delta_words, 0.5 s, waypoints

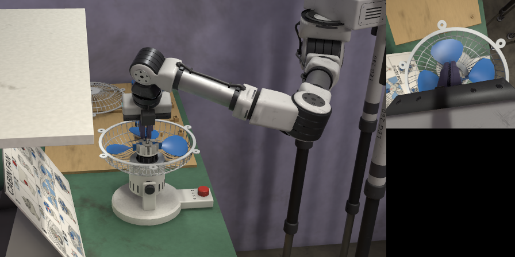R -86 739 1383, -4 93 36, 99 -2 16, 3. Base. Camera 930, 2 46 89, 100 -4 0

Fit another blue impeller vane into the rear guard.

R down 1 tipaway 0 open 12 B500500500
